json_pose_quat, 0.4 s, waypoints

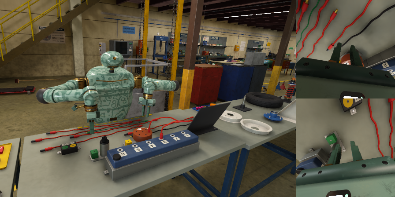R 533 -251 136, 1 -1 -100, -99 16 -1, 28. L 443 141 129, 10 -14 -98, 84 54 1, 25. Base. Camera 1445 -431 627, -82 48 -31, 49 87 6
{"right": {"position": [0.533, -0.251, 0.136], "rotation": [0.000, 0.647, -0.763, 0.007], "gripper": 0.028}, "left": {"position": [0.443, 0.141, 0.129], "rotation": [0.079, 0.477, 0.875, -0.037], "gripper": 0.025}, "base": [0.000, 0.000, 0.000]}

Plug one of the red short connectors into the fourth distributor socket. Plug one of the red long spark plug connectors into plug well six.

{"right": {"position": [0.491, -0.340, 0.117], "rotation": [0.114, 0.700, -0.695, 0.121]}, "left": {"position": [0.412, 0.139, 0.112], "rotation": [-0.089, 0.561, 0.821, 0.060]}}
